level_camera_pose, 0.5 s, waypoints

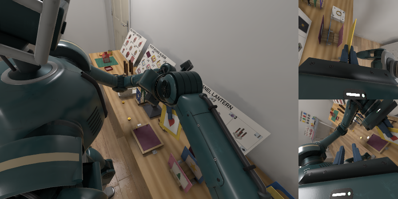R 15 277 372, -28 59 76, 82 55 -13, 24. L 127 446 406, 10 63 -77, -90 -27 -34, 4. Base. Camera 714, 4 66 75, 100 -7 0
R504569343472559576582555487024 L532611351510563423410473466004 B500500500

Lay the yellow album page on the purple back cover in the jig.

R508577351476550583584554492024 L513601381501527404412454486000
